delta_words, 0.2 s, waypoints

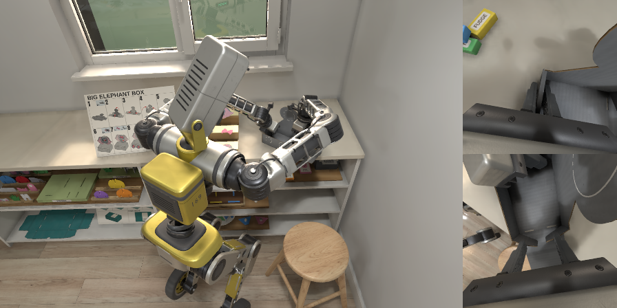R 263 857 1035, -11 99 9, 63 0 78, 55. L 158 904 1162, 33 82 47, 77 6 -64, 13. Base. Camera 923, -4 67 74, 100 5 0

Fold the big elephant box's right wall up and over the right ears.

R down 1 away 1 tipaway 0 open 1 L right 1 up 5 away 1 tipright 4 close 13 B500500500
